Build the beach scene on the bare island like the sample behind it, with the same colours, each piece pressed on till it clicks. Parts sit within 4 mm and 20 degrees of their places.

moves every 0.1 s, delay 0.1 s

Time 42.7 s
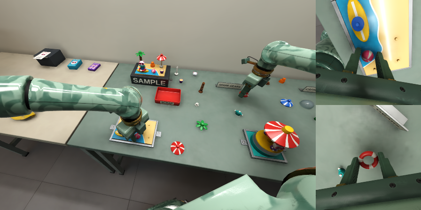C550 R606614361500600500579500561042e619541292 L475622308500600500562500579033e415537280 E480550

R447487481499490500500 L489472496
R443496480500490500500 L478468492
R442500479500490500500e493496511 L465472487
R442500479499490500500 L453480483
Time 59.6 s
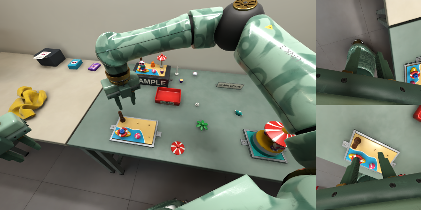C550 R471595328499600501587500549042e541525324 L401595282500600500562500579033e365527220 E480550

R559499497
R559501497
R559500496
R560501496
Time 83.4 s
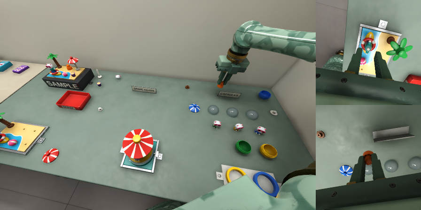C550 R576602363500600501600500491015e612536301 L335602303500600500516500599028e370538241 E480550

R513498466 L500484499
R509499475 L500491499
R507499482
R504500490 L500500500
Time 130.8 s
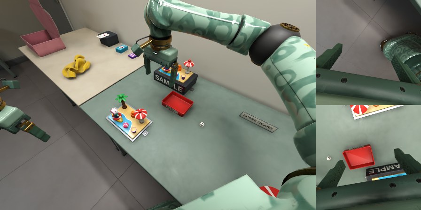C550 R499581349500600499424501565110e566537326 L393595296500600500597500477110e366540229 E480550

hold
hold
hold
hold
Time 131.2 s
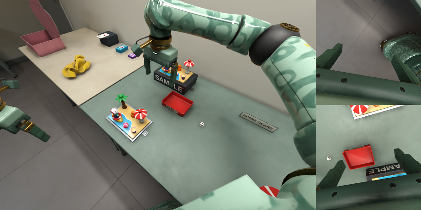C550 R499581349500600499424501565110e566537326 L393595296500600500597500477110e366540229 E480550

hold
hold
hold
hold
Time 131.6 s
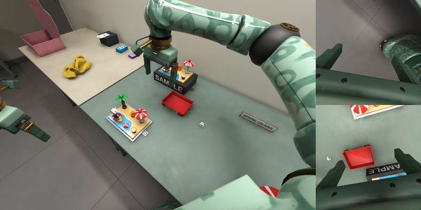C550 R499581349500600499424501565110e566537326 L393595296500600500597500477110e366540229 E480550

done
